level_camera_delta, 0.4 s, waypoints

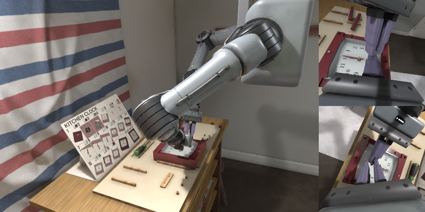R 106 571 1015, -20 88 -42, -95 -27 -12, 16. L 95 596 992, 35 62 70, 90 -1 -44, 2. Base. Camera 697, -2 37 93, 100 6 0

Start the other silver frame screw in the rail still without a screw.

R500503499500500500484 L500500500500500500498 B500500500
